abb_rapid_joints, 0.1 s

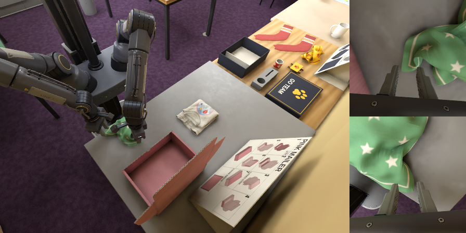R joints 27 32 32 131 -65 37 19, 349 -192 41, 7 6 -100, 63 -77 0, 30. L joints -29 64 5 74 -21 53 -63, 489 -99 45, -3 -8 -100, -95 32 0, 29. Torso joints 504. Base. Camera 889 -253 832, -39 39 -83, 69 73 2
T_ROB_R: MoveAbsJ [27.2,31.8,32.2,130.5,-65.3,37.1,19.2], vmax, fine, tool0;
T_ROB_R: g_MoveTo 30.5;
T_ROB_L: MoveAbsJ [-28.9,64.1,4.9,74.5,-21.0,53.2,-62.7], vmax, fine, tool0;
T_ROB_L: g_MoveTo 29.5;
Set_torso [504.4];
Set_base [0.0,0.0,0.0];

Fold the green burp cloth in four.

T_ROB_R: MoveAbsJ [25.1,33.8,28.8,131.1,-69.8,35.0,26.9], vmax, fine, tool0;
T_ROB_R: g_MoveTo 33.5;
T_ROB_L: MoveAbsJ [-28.8,66.0,4.7,74.4,-21.7,51.3,-63.1], vmax, fine, tool0;
T_ROB_L: g_MoveTo 33.2;
